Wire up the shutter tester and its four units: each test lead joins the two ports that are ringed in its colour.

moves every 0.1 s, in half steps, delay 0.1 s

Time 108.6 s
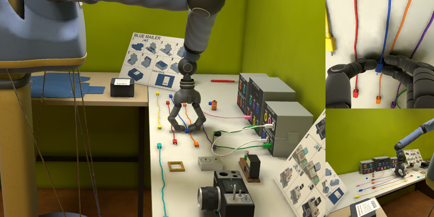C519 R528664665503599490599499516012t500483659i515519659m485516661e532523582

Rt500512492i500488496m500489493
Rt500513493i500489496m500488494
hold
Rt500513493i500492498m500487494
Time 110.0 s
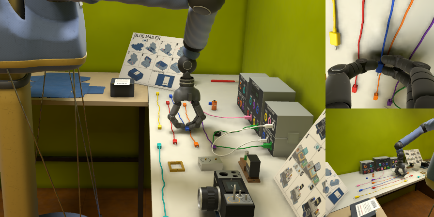C519 R528662665503599489597500523007t500484658i515512659m485516660e531521581

R519444426498452506500e450454420
R524446413497450507500
R527448412495450507500
R526454414495450507500
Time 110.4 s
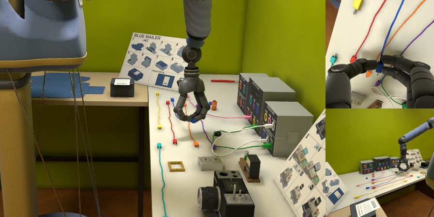C519 R533647650503599490581504558007t500484658i515512659m485516660e521510565

R528448421493450506500e443470434
R534438432494450504500e450466452
R545432453492450503500e467466469
R565438489492456503500e504466510
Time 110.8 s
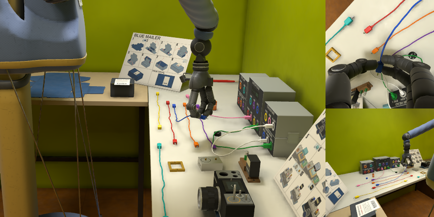C519 R540637632503599488553508584007t500484658i515512659m485516660e509503551

R585454524492462503500e536468545
R598480541492464503500e555480567
R600504540493464501500e556494570
R587530531494464500500e549510561
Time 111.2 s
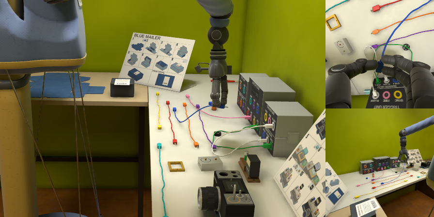C519 R557627634504599485524514596007t500484658i515512659m485516660e514497558

R567554521494466500500e542526551
R548566510496470499500e532534539
R535568505497474497500e526536532
R529570503497476497500e520548521
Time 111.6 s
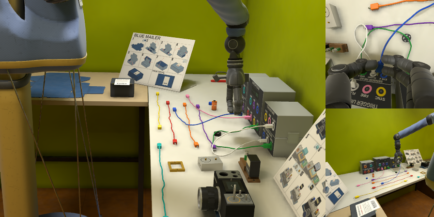C519 R574638638507598482499518598007t500484658i515512659m485516660e524500571

R529568503497478497500e513566510
R531560504498482499500e513560512
R533548503498486499500e514542519
R533530505499492497500
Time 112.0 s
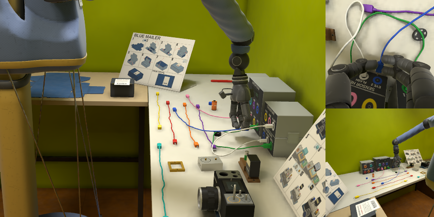C519 R580651639510598481484520597007t500484658i515512659m485516660e528511575

R527516502
R516502502
hold
hold
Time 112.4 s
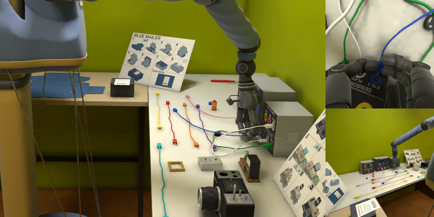C519 R588658639511598481479521596007t500484658i515512659m485516660e530514579

hold
hold
R507498503500504500500
R516498504500508500500
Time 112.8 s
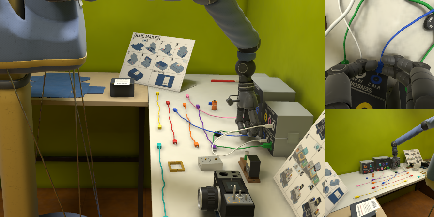C519 R588658639511598481480521596007t500484658i515512659m485516660e530514579

R513498505500506500500
R510500502
R508500501
R506498500
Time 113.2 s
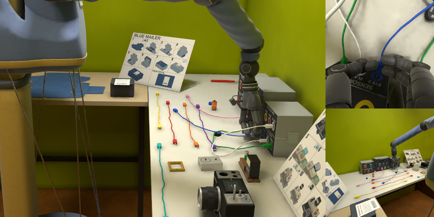C519 R591658639510598481483521596007t500484658i515512659m485516660e531515581

R510496502
R514496503
R509496504
hold
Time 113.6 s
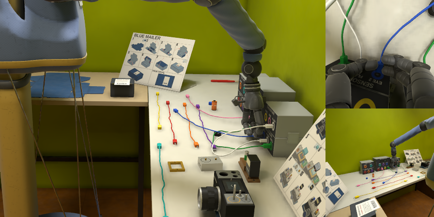C519 R593659639510598481483521596007t500485658i515513659m485516660e532516582

hold
hold
R507496503t500521486i500486491m500479489
R516494504t500525482i500482489m500475486
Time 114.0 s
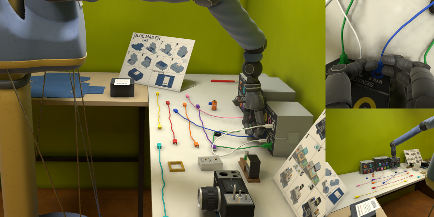C519 R594659639510598481483521596007t500485658i515512659m485516660e532516582

R522494504t500526481i500481488
R524496505m500474485
R517496505i500481488
Rt500526481e504496510
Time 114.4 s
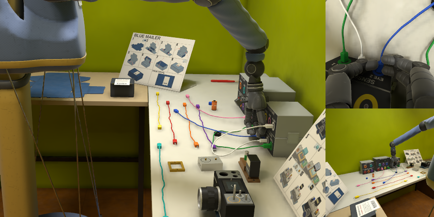C519 R596658639510598481483521596006t500485658i515512659m485516661e532516583

hold
hold
R505496504
R496496505
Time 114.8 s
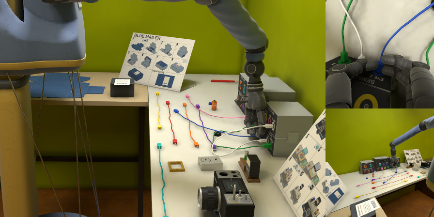C519 R596658639510598481483521596006t500485658i515512659m485516661e533515584

R494498504
hold
R496496505500500500500
hold
Rm500474484
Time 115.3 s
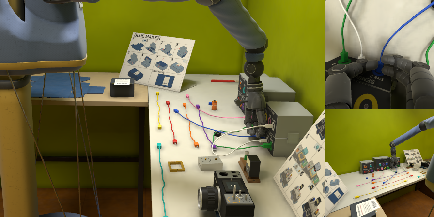C519 R596658639511598481484521596006t500485659i515512659m485516661e532515583

Rt500519486i500487492m500481489
Rt500504496i500500498m500495496
R497498503t500492501i500510501m500506499
Rt500490501i500511501m500508499
Rt500491501i500511502m500508500
